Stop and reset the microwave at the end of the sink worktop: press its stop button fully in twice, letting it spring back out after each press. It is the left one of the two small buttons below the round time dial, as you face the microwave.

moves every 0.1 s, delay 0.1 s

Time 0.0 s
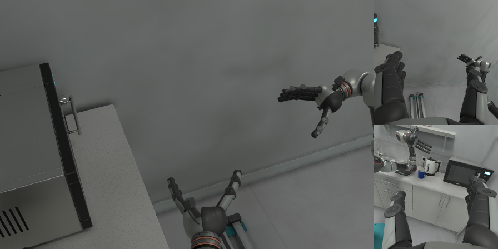C546 R584718470416507447447472580126t500425645i523574647m500574647r477574647e670776455 L511698392502507600594465501126t500576645i523426647m500426647r477426647e473766318

hold
Rt500507503i500496502m500496502r500496502
Rt500532510i500481507m500481507r500481507
Rt500566508i500458510m500458510r500458510
Rt500591493i500447507m500447507r500447507
Rt500590475i500452502m500452502r500452502
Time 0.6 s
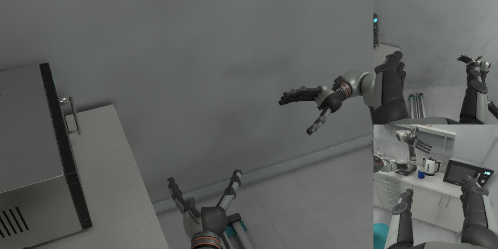C546 R584718470416507447447472580088t500450654i523556653m500556653r477556653e670776455 L511698392502507600593465501126t500576645i523426647m500426647r477426647e473766318

Ri500471499m500471499r500471499
Rt500529484i500491499m500491499r500491499
Rt500512493i500498499m500489499r500498499
Rt500506495i500491491m500475490r500491491
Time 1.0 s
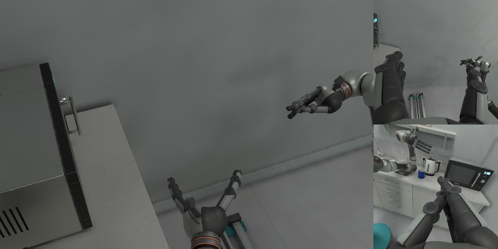C546 R584718470416507447447472580000t500520644i523512656m500531658r477512656e670776455 L511698392502507600593465500126t500576645i523426647m500426647r477426647e473766318

Rt500492499i500494475m500476472r500494475
Rt500483500i500501458m500481457r500501458
Rt500482500i500506465m500486460r500506465
Rt500482503i500509481m500486469r500509481
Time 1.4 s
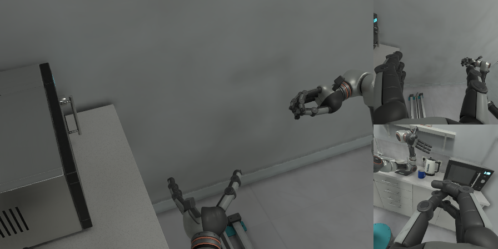C546 R584718470416507447447472580000t500517640i523501630m500528644r477501630e670776455 L511698392502507600593465500126t500576645i523426647m500426647r477426647e473766318

Rt500491501m500498487
Ri500504497m500501496r500504497
Rt500498500i500502497m500500496r500502497
Rm500499496 B502500503
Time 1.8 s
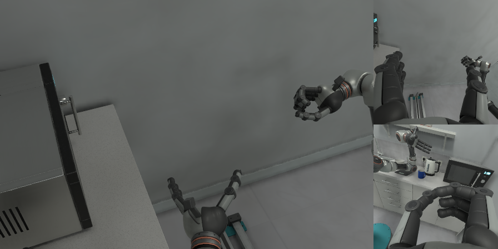C546 R584718470416507447447472580000t500500643i523510611m500514613r477510611e670776455 L511698392502507600593465500126t500576645i523426647m500426647r477426647e473766318

Rm500499497 B507500510
B514500519
Rt500501500m500499499 B522500529
Rm500498499 B529500539
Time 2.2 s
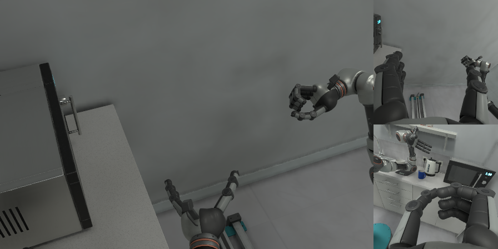C546 R579718471417507444445472579000t500499645i523511608m500513609r477511608e665776459 L509698391499507600593465503126t500576645i523426647m500426647r477426647e472766316

B536499547
Rm500499500 B542497554
B547494561
B552492567
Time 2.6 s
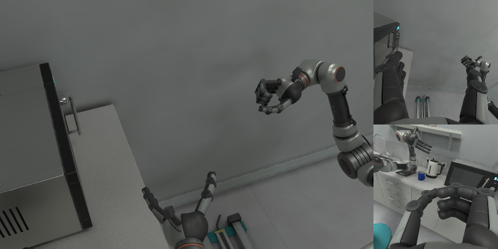C546 R553718477426507433434472570000t500499645i523511608m500511608r477511608e641776477 L495698388485507599592465516126t500576645i523426647m500426647r477426647e470766308

B556489572
B558484575
B559481577
B559477577
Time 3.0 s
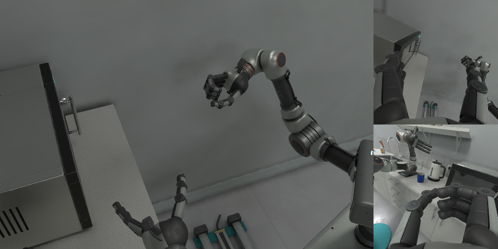C546 R517718482443507418420472554000t500500645i523511608m500511608r477511608e602776501 L480698382464507593586464536126t500576645i523426647m500426647r477426647e473767298

B556473577
B553471576
B550470573
B545468569
